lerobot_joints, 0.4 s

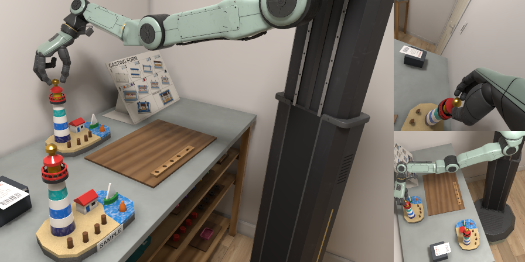R joints 67 67 34 34 -85 -64, 489 -657 274, 0 0 -100, 100 -1 0, 28, tips 19 33 148, 31 79 150, 8 79 149, -13 48 80. Torso joints 702. Base. Camera 692 549 634, -51 -74 -43, -84 54 6
{"j1.pos": 67.1, "j2.pos": 67.2, "j3.pos": 33.9, "j4.pos": 33.6, "j5.pos": -85.0, "j6.pos": -64.4, "grip.pos": 24, "thumb_x.pos": 19.0, "thumb_y.pos": 32.6, "thumb_z.pos": 148.4, "index_x.pos": 30.8, "index_y.pos": 79.3, "index_z.pos": 149.7, "middle_x.pos": 8.2, "middle_y.pos": 79.2, "middle_z.pos": 149.2, "ring_x.pos": -13.3, "ring_y.pos": 48.1, "ring_z.pos": 79.6, "t1.pos": 701.8, "forward.pos": 0.0, "left.pos": 0.0, "turn_left.pos": 0.0}

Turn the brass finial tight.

{"j1.pos": 67.0, "j2.pos": 66.0, "j3.pos": 36.6, "j4.pos": 33.0, "j5.pos": -85.1, "j6.pos": -62.1, "grip.pos": 17, "thumb_x.pos": 19.0, "thumb_y.pos": 36.6, "thumb_z.pos": 148.4, "index_x.pos": 30.8, "index_y.pos": 75.3, "index_z.pos": 149.7, "middle_x.pos": 8.2, "middle_y.pos": 75.2, "middle_z.pos": 149.3, "ring_x.pos": -13.3, "ring_y.pos": 48.1, "ring_z.pos": 79.8, "t1.pos": 701.8, "forward.pos": -0.1, "left.pos": 0.0, "turn_left.pos": 0.0}
